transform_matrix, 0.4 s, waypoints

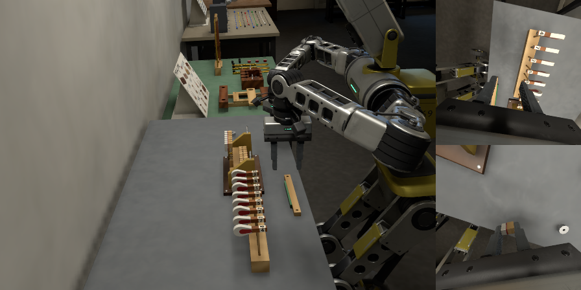R 328 -252 847, 0 0 -100, 61 -79 0, 24. L 331 300 1003, 0 0 -100, 100 0 0, 48. Base. Camera 404 1253 1522, 9 -90 -43, -100 -7 -6
right matrix: 0.790 0.612 0.001 0.328 0.612 -0.790 0.000 -0.252 0.001 0.001 -1.000 0.847; gripper: 0.024
left matrix: -0.003 1.000 0.003 0.331 1.000 0.003 0.002 0.300 0.002 0.003 -1.000 1.003; gripper: 0.048
base: 0.000 0.000 0.000

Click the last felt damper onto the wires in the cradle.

right matrix: 1.000 0.007 0.001 0.379 0.007 -1.000 -0.002 -0.167 0.001 0.002 -1.000 0.912; gripper: 0.012
